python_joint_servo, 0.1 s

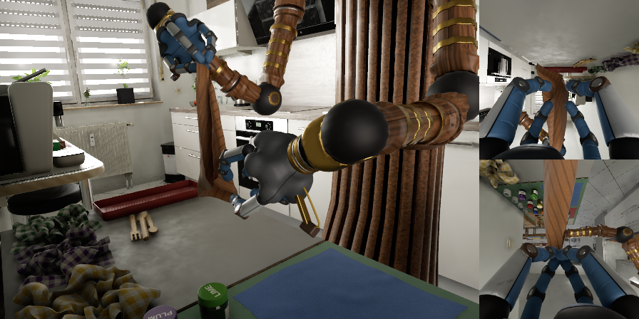R joints -8 17 16 117 65 -113 -98, 609 -38 1159, 8 86 -50, -67 42 61, 7, tips 0 -14 177, 6 -2 174, 1 13 175, -10 2 175. L joints 44 18 -40 80 75 -97 -135, 637 133 911, -3 -90 -44, 72 29 -64, 46, tips 0 33 179, 33 0 179, 0 -32 179, -33 0 178. Torso joints 493. Base. Camera 1007 630 1100, -58 -79 -22, -80 60 -5
right.servo_j([-0.143, 0.288, 0.279, 2.045, 1.126, -1.978, -1.715])
right.gripper.move(0.007)
right.move_thumb(0.000, -0.014, 0.177)
right.move_index(0.006, -0.002, 0.174)
right.move_middle(0.001, 0.013, 0.175)
right.move_ring(-0.010, 0.002, 0.175)
left.servo_j([0.767, 0.321, -0.703, 1.394, 1.317, -1.698, -2.351])
left.gripper.move(0.046)
left.move_thumb(0.000, 0.033, 0.179)
left.move_index(0.033, 0.000, 0.179)
left.move_middle(0.000, -0.032, 0.179)
left.move_ring(-0.033, 0.000, 0.178)
torso.move(0.493)
base.move(0.000, 0.000, 0.000)

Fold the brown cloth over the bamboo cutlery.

right.gripper.move(0.000)
right.move_thumb(0.000, -0.006, 0.173)
right.move_index(-0.002, 0.000, 0.169)
right.move_middle(0.000, 0.001, 0.169)
right.move_ring(0.002, 0.000, 0.169)
left.servo_j([0.767, 0.320, -0.704, 1.397, 1.315, -1.697, -2.352])
left.move_thumb(0.000, 0.032, 0.179)
left.move_middle(0.000, -0.033, 0.179)
left.move_ring(-0.033, 0.000, 0.179)
base.move(0.000, 0.000, -0.001)
